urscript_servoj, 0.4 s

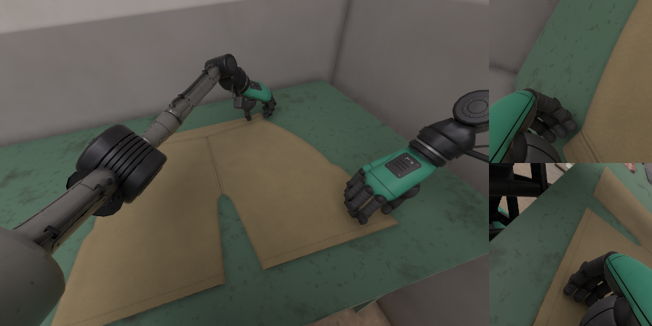R joints 74 43 -60 92 106 -92 -78, 475 -124 816, 0 1 -100, -55 83 1, 41, tips 15 18 125, 21 75 125, 4 75 125, -13 76 122, -28 78 109. L joints 81 17 -39 39 62 -61 -57, 771 194 816, 26 16 -95, -55 84 -1, 45, tips 15 -17 125, 21 -76 125, 4 -77 125, -12 -77 122, -28 -79 109. Torso joints 160. Base. Head 18 32. Camera 185 27 1203, 66 26 -70, 30 -95 -7
servoj([1.2978, 0.7491, -1.0520, 1.6087, 1.8505, -1.6059, -1.3594]) # right
rq_move(145) # right
set_thumb([0.015, 0.018, 0.125]) # right
set_index([0.021, 0.075, 0.125]) # right
set_middle([0.004, 0.075, 0.125]) # right
set_ring([-0.013, 0.076, 0.122]) # right
set_little([-0.028, 0.078, 0.109]) # right
servoj([1.4211, 0.2987, -0.6825, 0.6887, 1.0736, -1.0653, -1.0003]) # left
rq_move(136) # left
set_thumb([0.015, -0.017, 0.125]) # left
set_index([0.021, -0.076, 0.125]) # left
set_middle([0.004, -0.077, 0.125]) # left
set_ring([-0.012, -0.077, 0.122]) # left
set_little([-0.028, -0.079, 0.109]) # left
set_torso([0.160])
set_base([0.000, 0.000, 0.0000])
set_head([0.3130, 0.5572])

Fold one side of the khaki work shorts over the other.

servoj([1.2961, 0.7462, -1.0562, 1.6033, 1.8452, -1.6048, -1.3615]) # right
rq_move(180) # right
set_thumb([0.015, 0.029, 0.123]) # right
set_index([0.021, 0.068, 0.125]) # right
set_middle([0.004, 0.070, 0.125]) # right
set_ring([-0.013, 0.067, 0.122]) # right
set_little([-0.027, 0.069, 0.109]) # right
servoj([1.4253, 0.2936, -0.6817, 0.6713, 1.0758, -1.0623, -1.0109]) # left
rq_move(200) # left
set_thumb([0.015, -0.028, 0.125]) # left
set_index([0.021, -0.066, 0.125]) # left
set_middle([0.004, -0.065, 0.125]) # left
set_ring([-0.012, -0.065, 0.122]) # left
set_little([-0.028, -0.067, 0.109]) # left
set_base([0.000, 0.000, -0.0001])
set_head([0.3114, 0.5595])
